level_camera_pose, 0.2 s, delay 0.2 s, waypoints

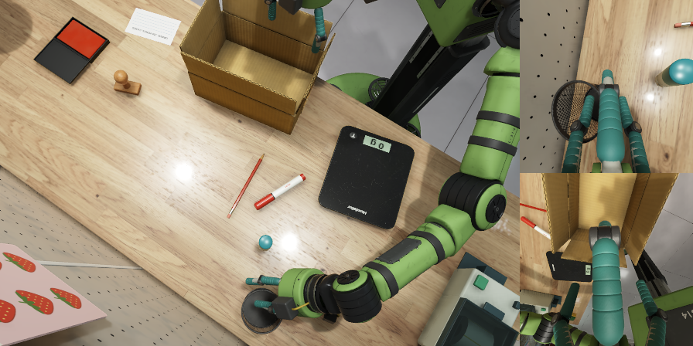R 86 617 439, 0 100 0, -32 0 95, 102. L 11 817 -28, -64 76 2, 3 0 100, 43. Camera 897, 1 97 25, 100 -1 0
R521654360500600500468500595102 L503704243436576502503500600043

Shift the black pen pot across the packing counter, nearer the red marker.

L503705243436577501503501600043
